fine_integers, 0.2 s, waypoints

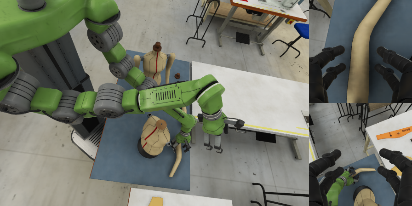R 717 145 510, 60 4 -80, 12 -99 4, 66, tips 19 -41 146, 18 41 146, -18 40 146, -18 -41 147. L 677 184 41, 28 -35 -90, -76 -64 1, 55, tips 18 36 147, 18 -36 147, -18 -36 146, -18 36 147. Base. Camera 541 -175 1049, -17 46 -87, 80 59 15
71676,14495,51005,-29662,-1983,-10025,6627,1864,-4120,14628,1842,4107,14624,-1842,4039,14649,-1842,-4089,14689,67715,18414,4142,26099,-12095,6032,5547,1837,3570,14654,1842,-3577,14666,-1842,-3586,14638,-1842,3588,14678,0,0,0

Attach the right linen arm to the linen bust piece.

71636,14495,51034,-29590,-1983,-10082,6679,1886,-4153,14640,1842,4126,14622,-1842,4166,14619,-1842,-4078,14696,68325,17717,2318,26185,-11978,6156,2228,1837,2013,14659,1842,-1925,14573,-1842,-1934,14595,-1842,1850,14586,-67,-3,2
